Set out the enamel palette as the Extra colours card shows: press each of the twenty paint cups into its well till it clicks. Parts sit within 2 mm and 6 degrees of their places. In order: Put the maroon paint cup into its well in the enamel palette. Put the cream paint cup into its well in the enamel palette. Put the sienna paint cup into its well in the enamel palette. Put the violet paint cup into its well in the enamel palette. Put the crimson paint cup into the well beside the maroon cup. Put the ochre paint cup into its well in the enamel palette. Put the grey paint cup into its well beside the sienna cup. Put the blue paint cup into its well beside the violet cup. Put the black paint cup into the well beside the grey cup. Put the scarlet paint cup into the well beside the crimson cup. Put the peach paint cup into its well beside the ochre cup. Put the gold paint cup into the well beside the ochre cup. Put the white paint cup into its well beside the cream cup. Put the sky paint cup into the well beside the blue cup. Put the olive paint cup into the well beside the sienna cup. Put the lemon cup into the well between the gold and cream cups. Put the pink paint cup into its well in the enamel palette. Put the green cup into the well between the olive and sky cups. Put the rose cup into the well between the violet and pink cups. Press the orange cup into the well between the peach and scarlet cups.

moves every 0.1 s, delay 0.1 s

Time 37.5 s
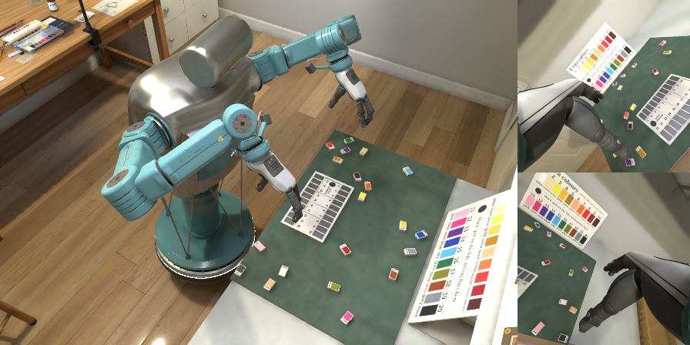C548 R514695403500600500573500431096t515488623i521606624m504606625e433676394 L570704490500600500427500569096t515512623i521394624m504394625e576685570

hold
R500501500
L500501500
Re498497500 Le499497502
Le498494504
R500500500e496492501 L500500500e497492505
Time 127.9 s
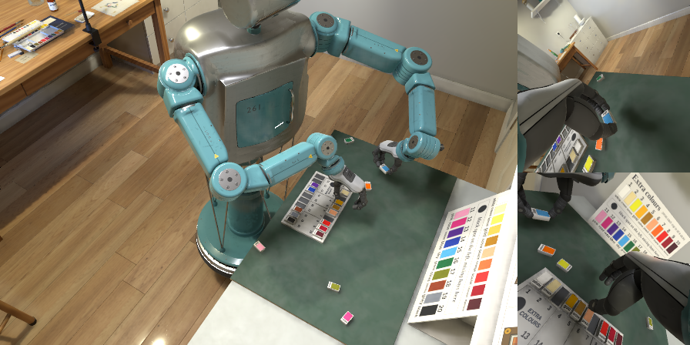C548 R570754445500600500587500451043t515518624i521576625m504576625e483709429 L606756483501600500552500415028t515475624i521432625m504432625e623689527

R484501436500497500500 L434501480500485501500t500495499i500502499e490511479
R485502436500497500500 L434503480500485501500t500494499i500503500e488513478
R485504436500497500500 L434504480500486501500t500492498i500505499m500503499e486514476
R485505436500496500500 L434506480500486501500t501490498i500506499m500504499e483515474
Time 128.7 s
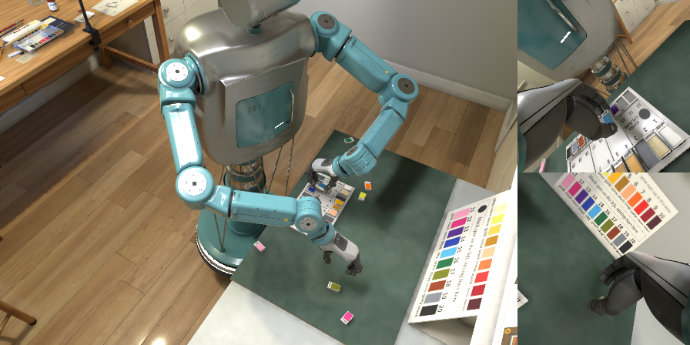C548 R557757392500600501592501460044t515518624i521576625m504576625e464700416 L551760467500600501581500442028t515475624i521432625m504432625e610700507

R496507481 L480508494t500493499i500504499
L492504497500498500500
Lt501492498i499505499
R500500500
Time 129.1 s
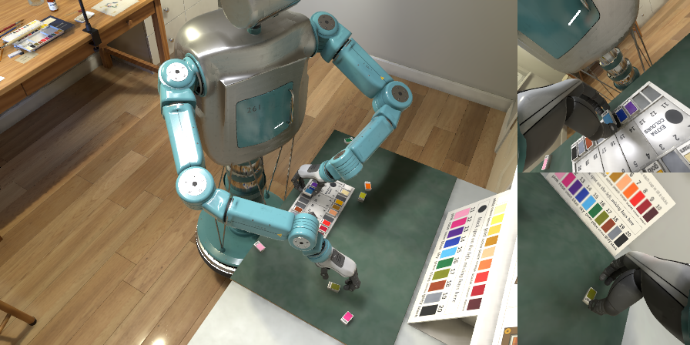C548 R555760385501600500592499462044t515518624i521576625m504576625e465700416 L544762465500600501585500447028t515475624i522432625m504432625e605703503

hold
R500501500
R500507500500499501500 L500504500499501501500t501490498i500507498m500504499
R499513501 L500508501499502501500t501488498
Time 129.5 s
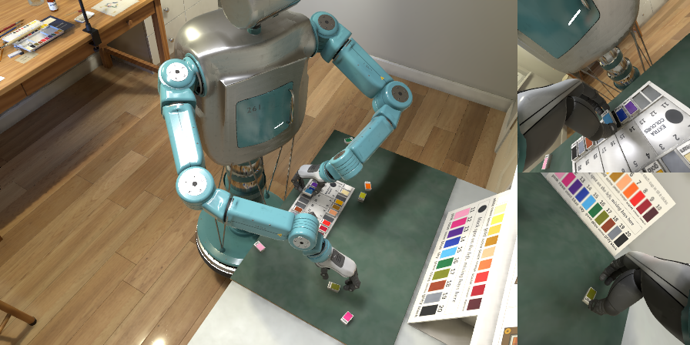C548 R555760385501600500592499462044t515518624i521576625m504576625e465700416 L544762465500600500585500447028t515475624i521432625m504432625e605703503

R499515501 L500509501i500508498
R499514500500500501500 L500507500t500491498i500505499m500503499
R500511499 L500505499t500497499i500502500m500501500
R500508500t500504500i500498500m500497500 L500503500t500501500i500499500m500499500
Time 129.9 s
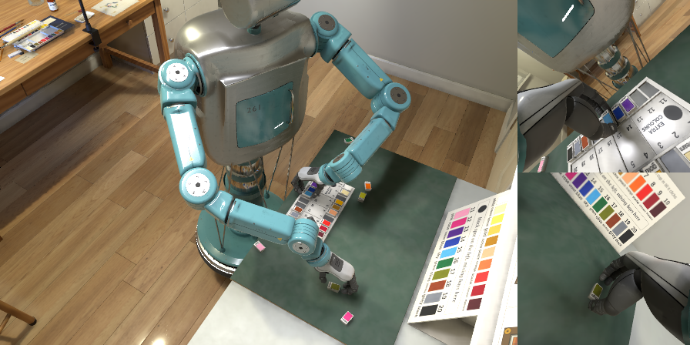C548 R554766385499600500593501462044t515518624i521576625m504576625e466703418 L544766465499600500584500446028t515475624i521432625m504432625e605705504

R500505500t500506500i500495500m500495500 Lt500501500i500499500
R500503500 L500501500t500502500i500498500m500498500
R500502500t500505500i500496500m500495500 L500501500t500502500i500497500m500497500
Ri500496500m500496500 L500500500t500504500i500495500m500496500
